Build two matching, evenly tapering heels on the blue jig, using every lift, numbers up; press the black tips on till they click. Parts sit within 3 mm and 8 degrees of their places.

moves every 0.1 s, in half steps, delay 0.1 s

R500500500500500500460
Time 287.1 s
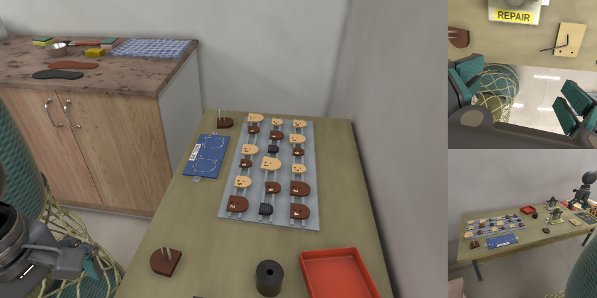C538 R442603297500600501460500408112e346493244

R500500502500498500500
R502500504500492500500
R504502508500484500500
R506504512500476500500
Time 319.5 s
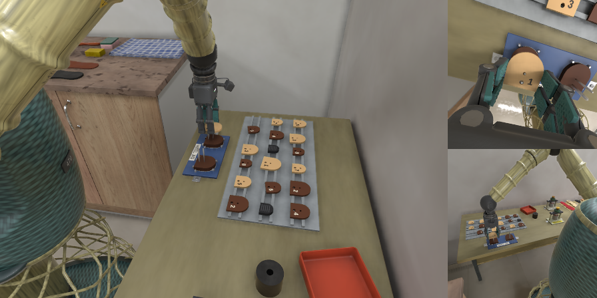C538 R482636455500600500480500402054e472504360

R500532500
R500530500
R500530500e507514511
R500530500e507514511
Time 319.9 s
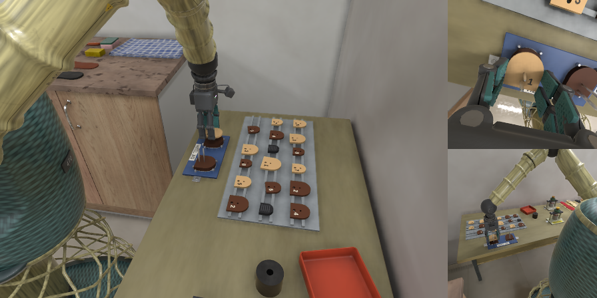C538 R482642455500600499480500402054e474507363

R500522500e505510507
R500510500e502504504
Re501502503
R499502502500500500510
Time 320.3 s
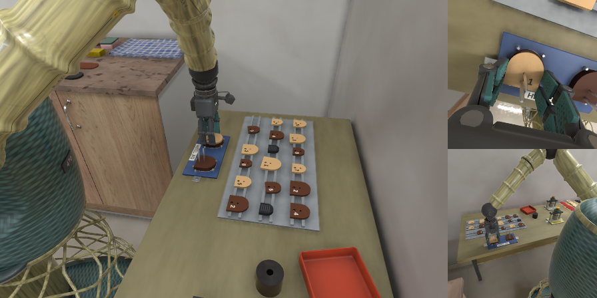C538 R482646455500600500480500402054e474508364

hold
hold
hold
hold
R500500500
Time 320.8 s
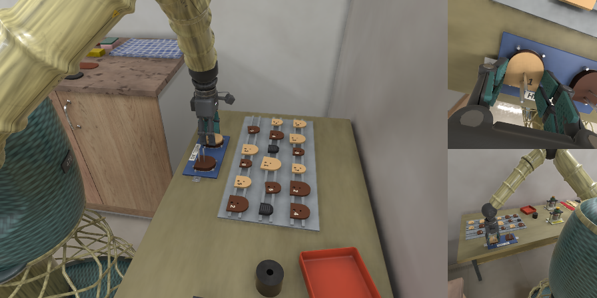C538 R482646455500600500480500402065e474508364

hold
hold
hold
R500488500
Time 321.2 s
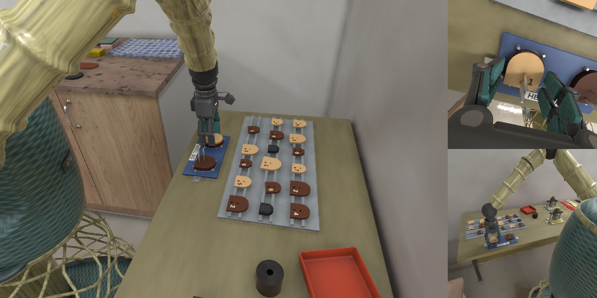C538 R482646455500600500480500402065e474508364

R498474499
R498452499e491480479
R500438500e489476471
R509436492500502500500e490476465
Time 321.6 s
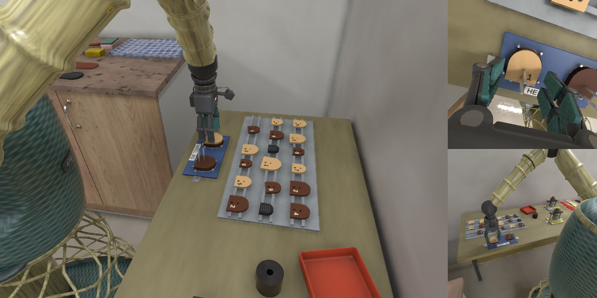C538 R482636455500600500480500402065e472504360

R521442484e495480460
R542466471500504500500e506492457
R560490456e515506453
R571506448500506500500e521516452
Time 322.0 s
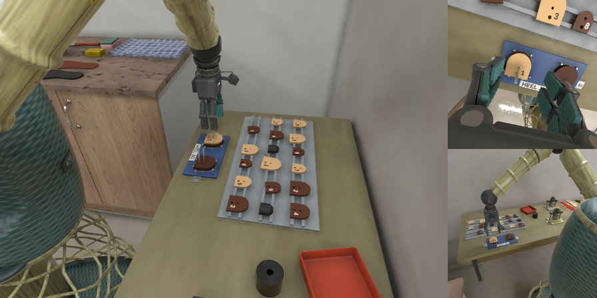C538 R491628449500600500477500403065e473502350

R577510442500508500500e523518451
R578512441500506500500e523520451
R579514442500506500500e523522456
R578518443500506500500e521524459
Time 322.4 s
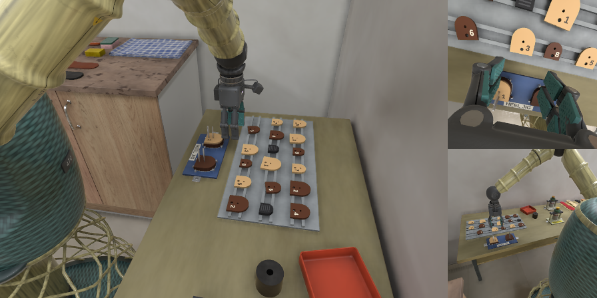C538 R508631436500600500472500404065e479506339

R575522446500506500500e522526462
R562530452498504499500e520526472
R549534463e519526483
R533530475
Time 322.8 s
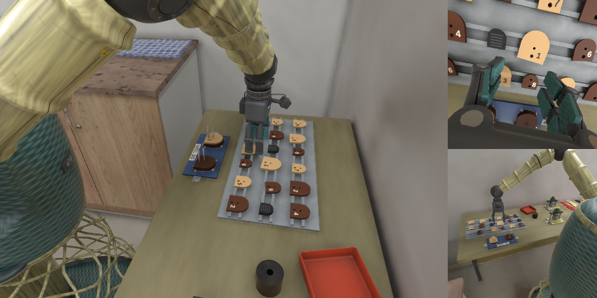C538 R521636426500600500470500405065e484513332

R520520486
R507510495
hold
hold
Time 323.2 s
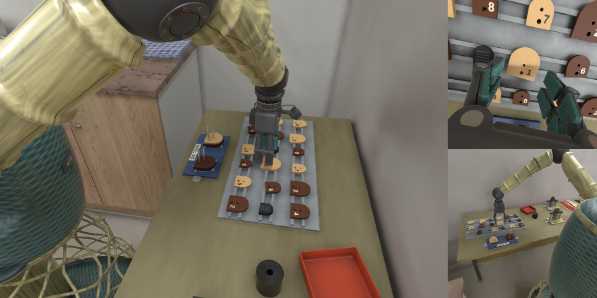C538 R525640424500600500470500405065e485515331

hold
R503510499
R504520500
R504526500
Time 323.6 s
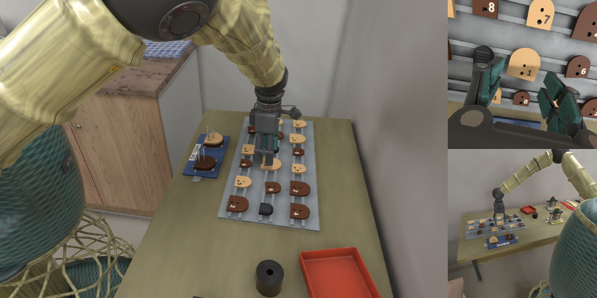C538 R526643423500600500470500405065e485516332

R503526499
R500522500
R500518500e507512500
R500510500
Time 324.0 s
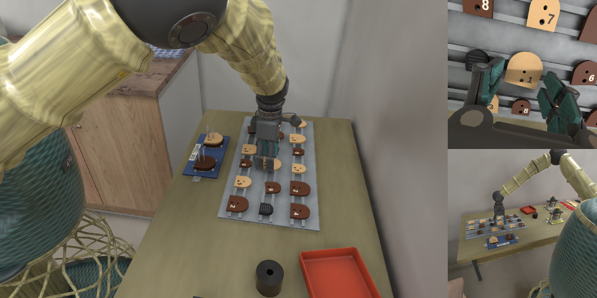C538 R526647423500600500469500405065e487518333

R500504500500500500485
R500500500
hold
R503500499
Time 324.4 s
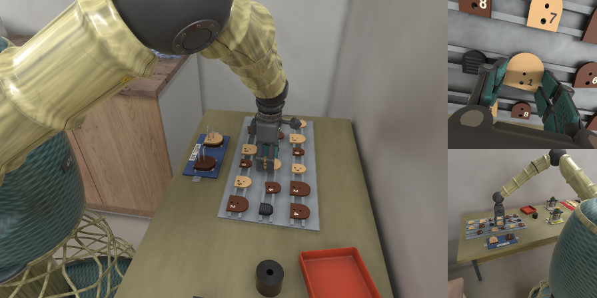C538 R526648423500600500470500405054e487519333

hold
R500500500500500500494
hold
R500496500
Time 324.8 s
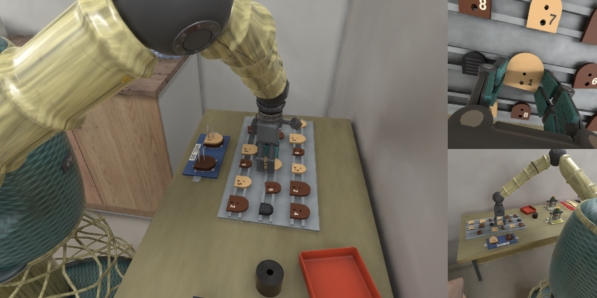C538 R526648423500600500470500405054e487519333

R500486500
R497472501
R493448500
R486430501e478464478
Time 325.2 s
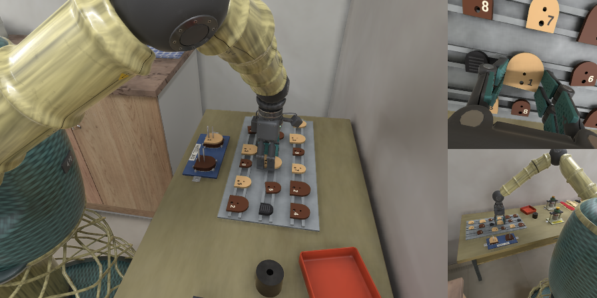C538 R526642423500600500470500405054e485515332

R460434502500498500500e473460478
R432450502500494500500e468456484
R412464505500492500500e466454492
R400476505499492502500e465456496
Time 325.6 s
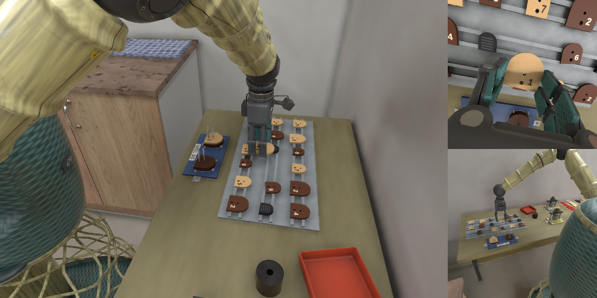C538 R515631424501600500472500404054e478505328

R394482504499492502500e466460499
R396484505499492502500e467462502
R406492506499494502500e473468507
R422500508501496503500e480478514
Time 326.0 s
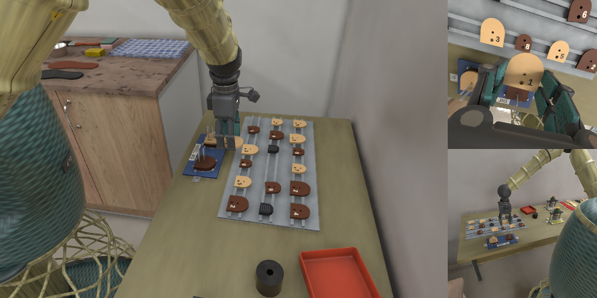C538 R493627424501600500478500402054e470496330

R445506508e488486514
R465508505e493494512
R484506504e499500506
Re502502501
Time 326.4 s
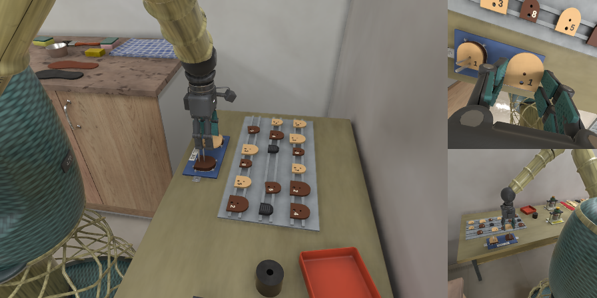C538 R482628426500600500479500402054e468494332

R500500500
hold
hold
R495502501
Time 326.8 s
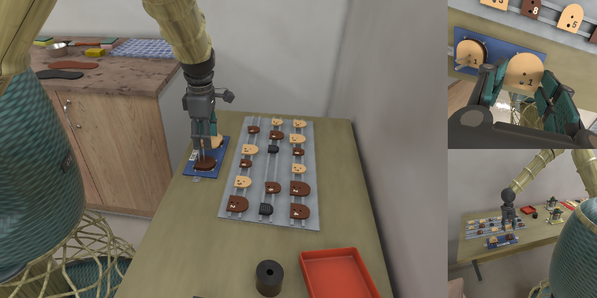C538 R482628426500600500479500402054e468494332

R487504502
R480508502
R477510503
R485512503
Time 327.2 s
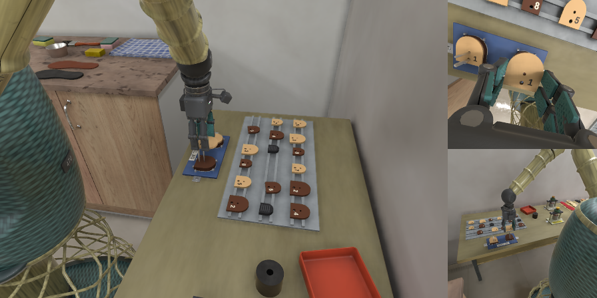C538 R478629426500600500479500402054e467493335

R492512502
R496512500e506506506
R498512499e504506505
R500510500e503504506
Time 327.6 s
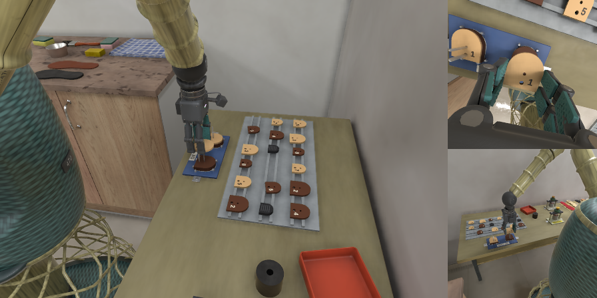C538 R477632426500600500479500402054e468494336

R499510502e503504506
R499510502e503504506
R500510500e503504506
R500508500e502504504
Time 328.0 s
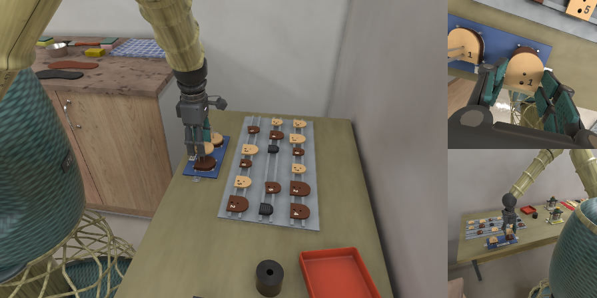C538 R477635426500600500479500402054e468495338

Re501502503
hold
hold
R500514500
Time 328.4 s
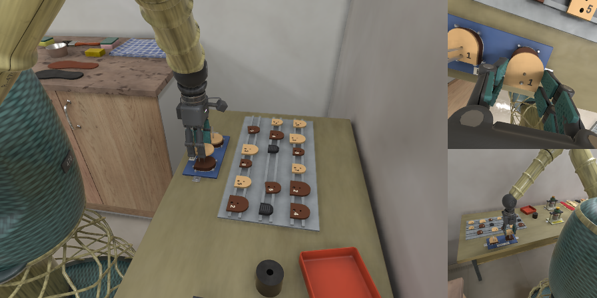C538 R477635426500600500479500402054e469495338

R500526500
R500532500e510512519
R500530500e509512517
R500530500e508512518
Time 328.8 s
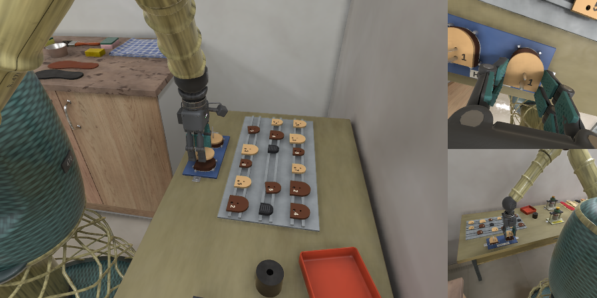C538 R477641426500600500479500402054e470497342

R500528500e508512518
R499520502e506508513
R500510500e502504508
Re500502504
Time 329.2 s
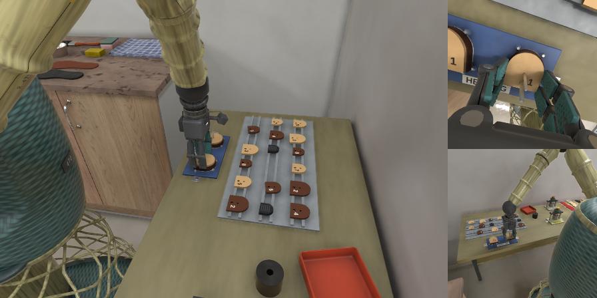C538 R477646426500600500479500402055e472499345

R500502500500500500510
hold
hold
hold
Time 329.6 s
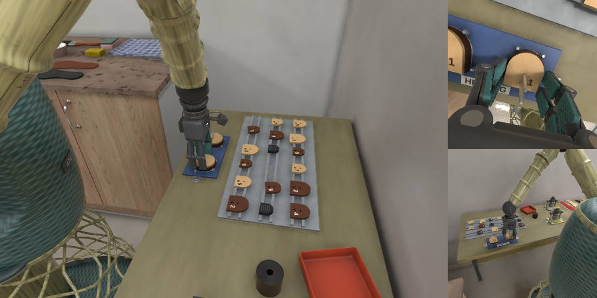C538 R477646426500600500479500402065e472499345

hold
hold
R500488500
R500472500e492490482
R498448499e487482467
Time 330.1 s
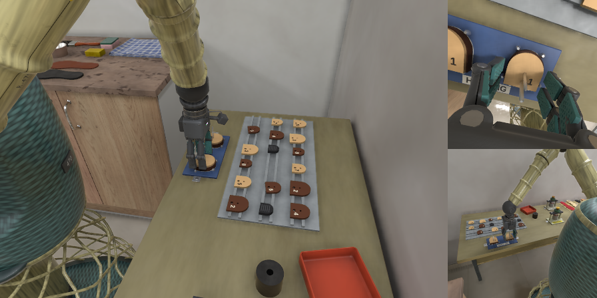C538 R477643426500600500479500402065e471498343

R501432498e483476458
R513432494e486480453
R530444487e495492449
R555470476e510508450
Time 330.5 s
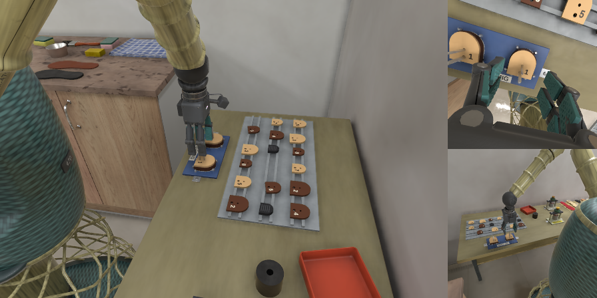C538 R480629425500600500479500402065e468494332

R577494466e521522452
R588508458e528530456
R594512457e528534459
R594512457e527534460
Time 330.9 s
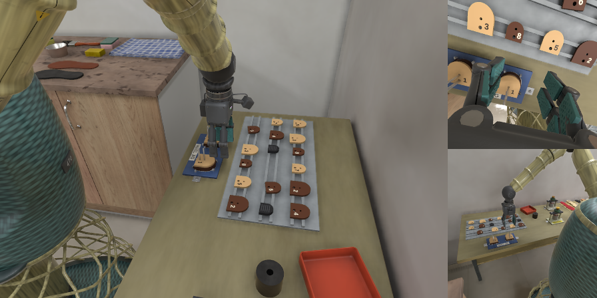C538 R501630415499600500479500402065e473500322

R594514457e525536464
R594514457e523536467
R593512459e524536470
R594514457e525536473
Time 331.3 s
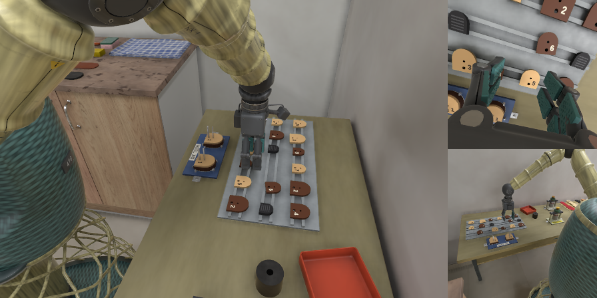C538 R520633407499600500479500402065e479508314

R593516459e524538479
R581524463e522538485
R569528468e522536490
R547526478e516528496
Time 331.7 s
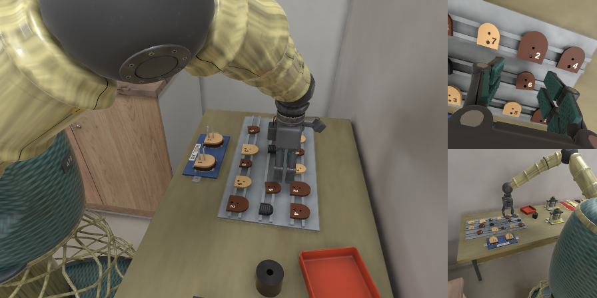C538 R538638398499600500479500402065e485517309

R528518488
R512508495499498497500
R502502501
hold
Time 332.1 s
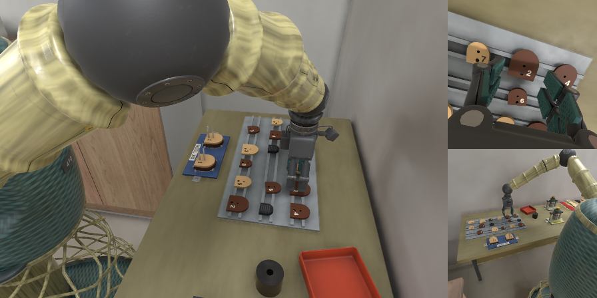C538 R542640397500600500480500402065e486520309

hold
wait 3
R499498502
hold
hold
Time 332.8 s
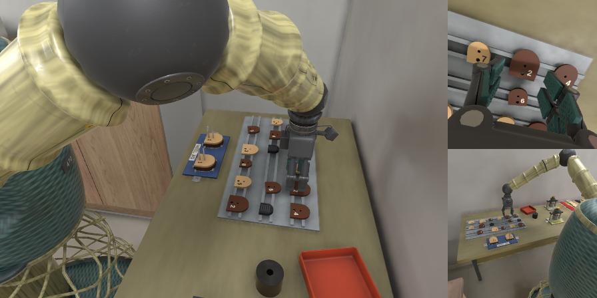C538 R542640397500600500480500402065e486519309

hold
R500510500
R501520498
R503526499
R503528499
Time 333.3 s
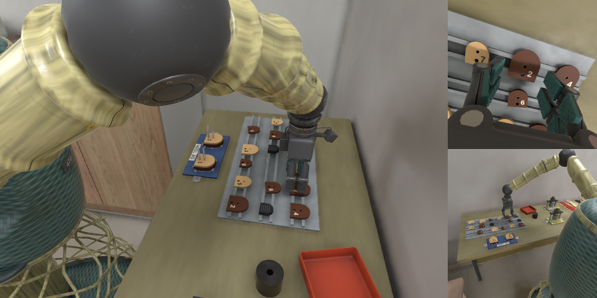C538 R542644397500600500480500402065e487521310

R501524498e511516501
R500516500
R500508500
R500504500500500500482
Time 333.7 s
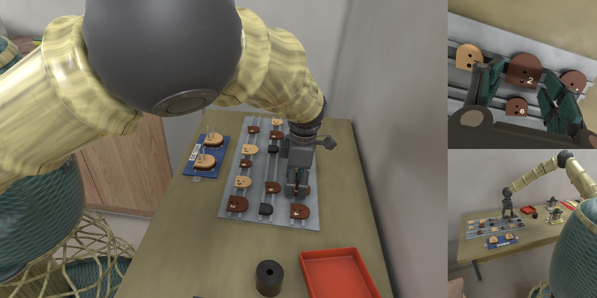C538 R542648397500600500480500402065e488523311

hold
hold
hold
hold
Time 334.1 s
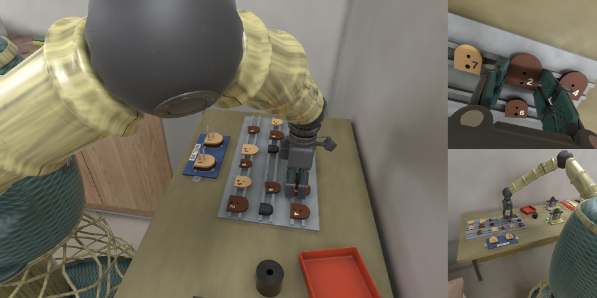C538 R542648397500600500480500402052e488523311

R502500501500500500494
hold
hold
hold
R500486500
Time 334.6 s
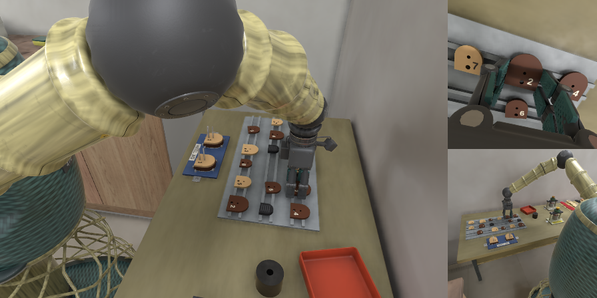C538 R543648397500600500480500402052e489523311

R497472501
R492452507
R483438518e482470499
R466444538e483470513
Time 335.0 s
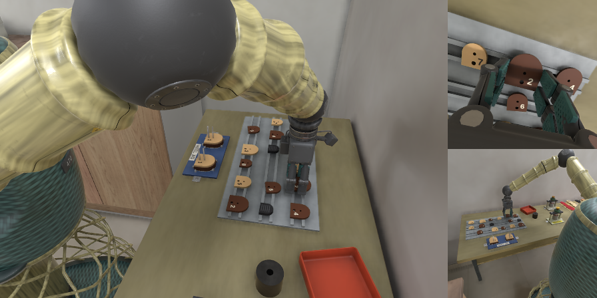C538 R541638398501600500480500402052e485518310

R451460557e487470532
R440474572e488472546
R435484578e490476554
R432488579e489478556
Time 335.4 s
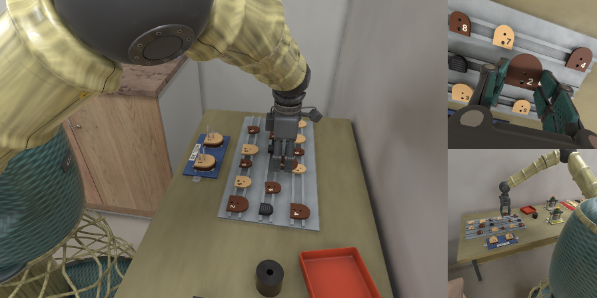C538 R530632411500600500480500402052e482512320

R433486577e489478556
R433486577e488480558
R433486577e485482558
R432486579e484484560
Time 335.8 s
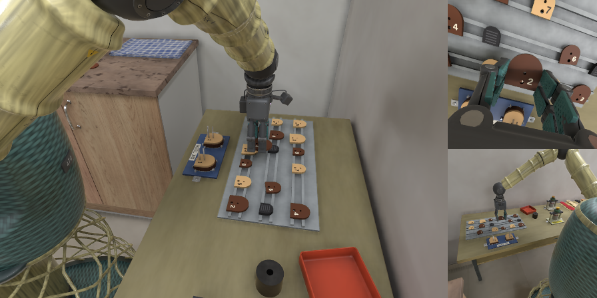C538 R515629428500600500480500402052e479507333

R433486577e484484560
R432486579e483484562
R432488574e481488561
R436494560e482490552
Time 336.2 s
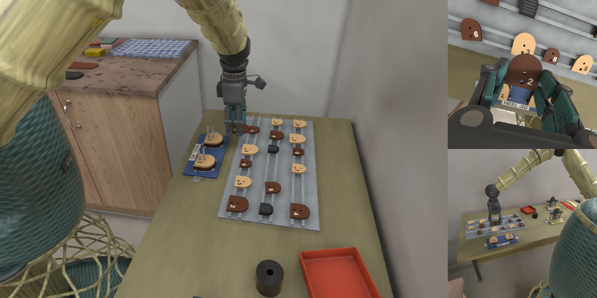C538 R500626445500600500480500402052e475503347

R440502544e483492541
R455506527e489494528
R471508514e494496515
R485504505e497498505
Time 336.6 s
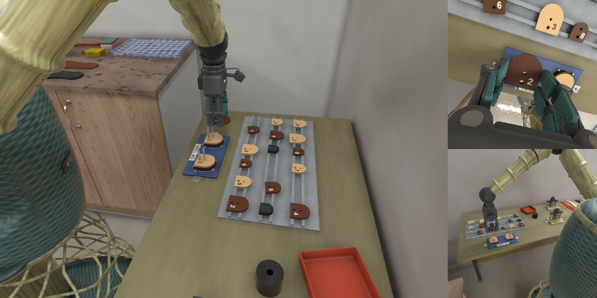C538 R488627454500600500480500402052e472502354

hold
hold
hold
hold
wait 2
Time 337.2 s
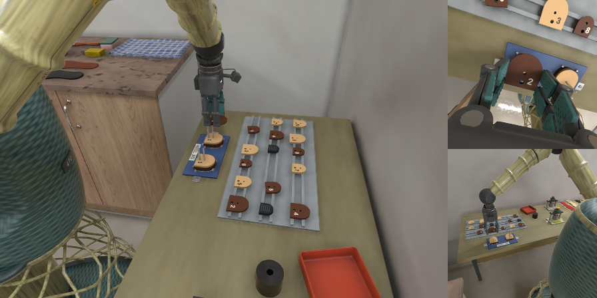C538 R487627454500600500480500402052e472502354

R501500498
hold
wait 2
R494502503
R486504504
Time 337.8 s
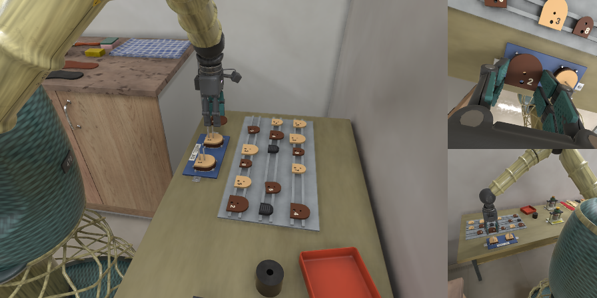C538 R486628454500600500480500402052e472502355

R479508504
R476510505
R484512504
R492514502
